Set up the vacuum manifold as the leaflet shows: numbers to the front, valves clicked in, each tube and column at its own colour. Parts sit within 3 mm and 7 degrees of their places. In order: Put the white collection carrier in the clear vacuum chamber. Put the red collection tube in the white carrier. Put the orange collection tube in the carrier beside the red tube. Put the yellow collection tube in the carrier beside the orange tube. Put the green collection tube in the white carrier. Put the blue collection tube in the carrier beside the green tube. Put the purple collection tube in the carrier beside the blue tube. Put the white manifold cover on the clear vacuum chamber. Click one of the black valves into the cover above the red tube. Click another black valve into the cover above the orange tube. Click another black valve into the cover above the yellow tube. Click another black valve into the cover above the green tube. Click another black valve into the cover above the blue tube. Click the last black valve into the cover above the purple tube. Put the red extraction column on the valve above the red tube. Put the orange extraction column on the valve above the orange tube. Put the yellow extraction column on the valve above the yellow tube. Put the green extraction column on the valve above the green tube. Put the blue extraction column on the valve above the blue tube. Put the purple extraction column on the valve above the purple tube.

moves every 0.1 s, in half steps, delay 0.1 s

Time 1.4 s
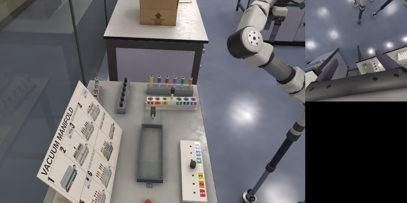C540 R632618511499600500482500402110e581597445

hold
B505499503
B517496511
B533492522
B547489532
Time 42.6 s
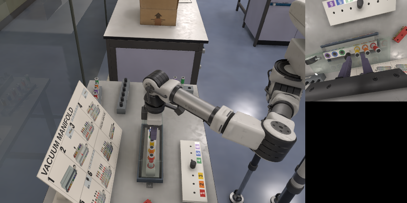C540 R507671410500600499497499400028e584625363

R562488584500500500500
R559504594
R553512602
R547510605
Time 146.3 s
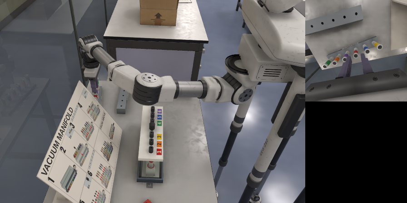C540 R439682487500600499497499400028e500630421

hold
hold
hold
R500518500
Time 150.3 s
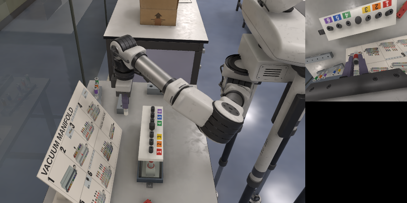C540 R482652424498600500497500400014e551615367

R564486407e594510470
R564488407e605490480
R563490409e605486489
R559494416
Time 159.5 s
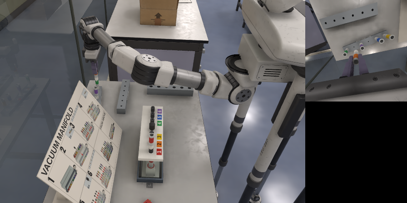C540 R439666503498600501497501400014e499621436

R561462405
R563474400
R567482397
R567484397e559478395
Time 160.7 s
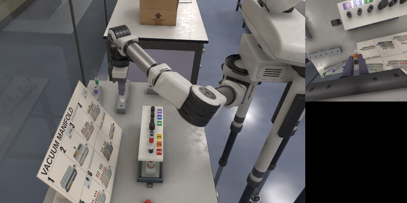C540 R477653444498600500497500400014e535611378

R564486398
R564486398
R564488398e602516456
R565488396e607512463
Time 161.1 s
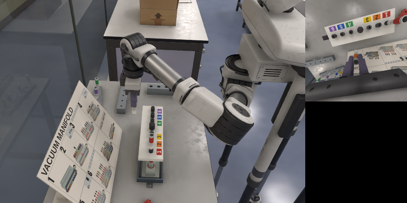C540 R488650426499600500497500400014e554614366

R564490398e617492475
R561494405e610494483
R546504429e580504490
R528512456
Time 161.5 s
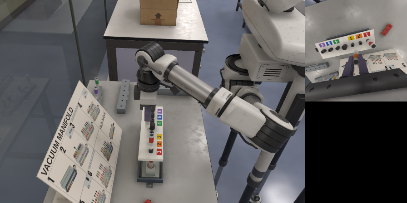C540 R502648404499600500497500400014e577614361

R510512480
R504506493
hold
hold
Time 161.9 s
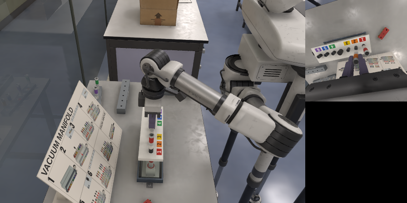C540 R505650400499600500497500400014e583617359

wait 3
R499510502
R499520502
R499528502
R500528500
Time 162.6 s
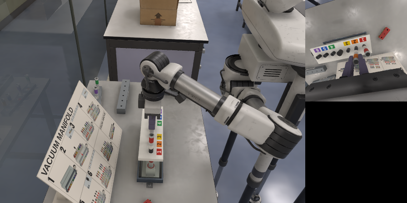C540 R505653400499600500497500400014e583618359

R500526500
R500522500
R500514500
hold
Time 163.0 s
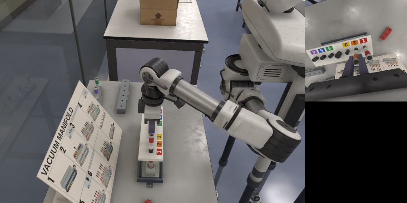C540 R505658400499600499497499400014e583621358

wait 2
R500504500
R500506500500500500510
R500506500500500500509
hold
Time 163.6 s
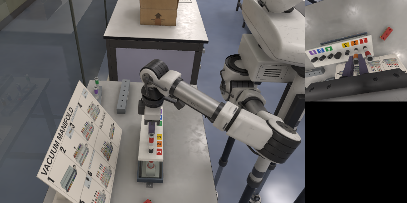C540 R505659400499600499497499400014e583621358

hold
hold
hold
hold
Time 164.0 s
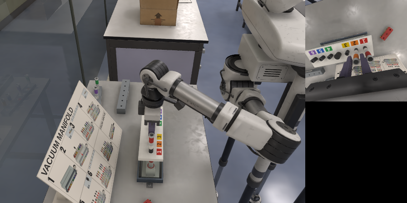C540 R505659400499600499497499400023e583621358

hold
R500490500
R500478500
R500460500
R498450499
R498454499
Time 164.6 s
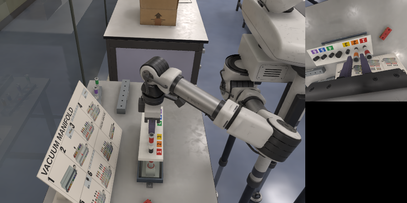C540 R505655400499600500497499400023e583620359

R500468500
R500484500e500486504
hold
R500500500
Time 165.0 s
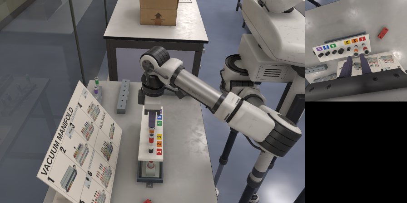C540 R505648400499600500497500400023e582616360

hold
hold
B499498502
B497491508
B494481517
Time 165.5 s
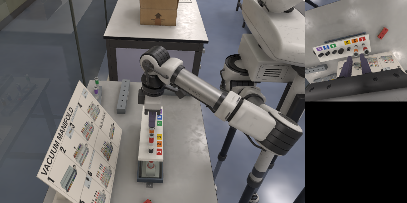C540 R505648400499600500497500400023e582616360

B491471526
B490465531
B490463533
B490464531
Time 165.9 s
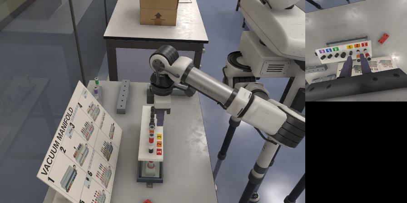C540 R512648401499600500504500400023e591616366

B491469527
B494478520
B497489511
hold
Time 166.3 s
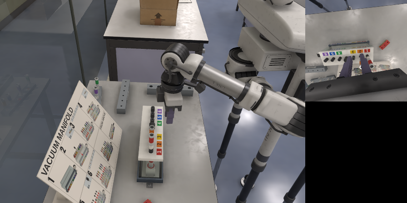C540 R519647404499600499511499401023e601616374

hold
hold
hold
hold
R492504511500496500500
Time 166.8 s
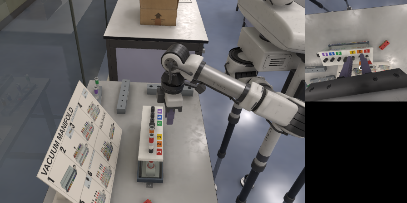C540 R519648403499600499511499401023e601616375

R482510527500490500505
R463518553500480500500
R450526571500472500500
R440530581500466500500
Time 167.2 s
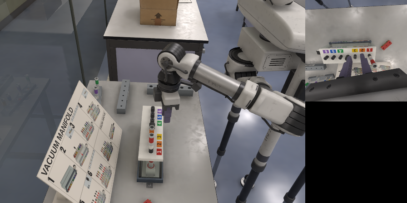C540 R515650408499600499518500402028e597614375

R434532583500464500500e417466517
R431532581502464501500e403488517
R427532579502464501500e395508515
R424534577502464501500e394510522
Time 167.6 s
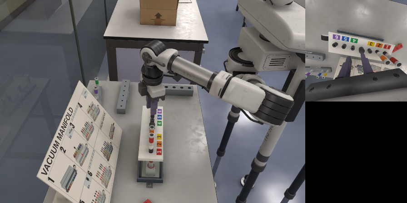C540 R502656425500600499541499409028e580609378

R422534577500464500500e391516527
R421534574499464502500e391528531
R418534570499464502500
R416534567500464500500
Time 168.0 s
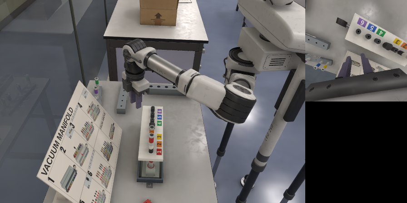C540 R487662440500600499562500422028e557612383

R415532564502464501500
R412534560501464503500
R410534557501464503500
R406534555499464502500
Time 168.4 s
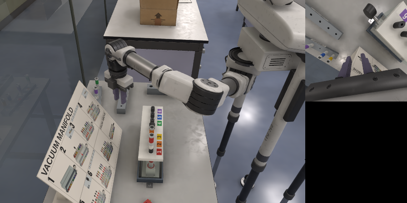C540 R470669453500600500580500440028e539614394

R405536552500464500500
R408538547500466500500
R413538541501470503500
R436534528501478503500
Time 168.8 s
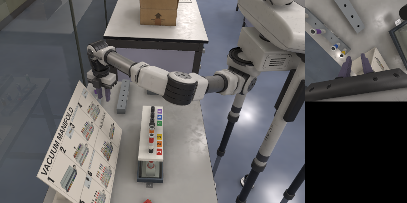C540 R452676464500600500592500461028e523618408

R462528516501486503500
R484516505
hold
hold
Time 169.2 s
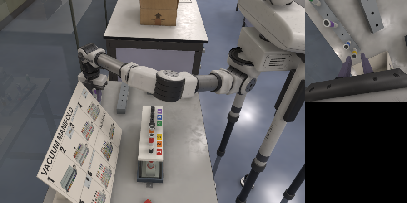C540 R443681468499600500596501472028e517622415

hold
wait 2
R498500499
hold
R498500499
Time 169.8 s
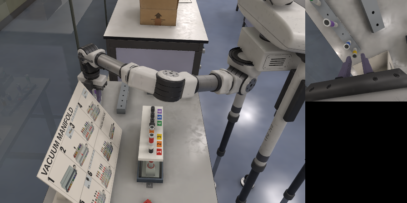C540 R442681468499600500596501472028e517622415

hold
hold
R496508498
R494516499498500499500
R492522498
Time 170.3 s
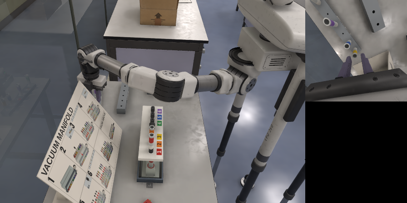C540 R442682468499600500596501472028e517623415

R491522500
R494524499
R498528499
R501530498
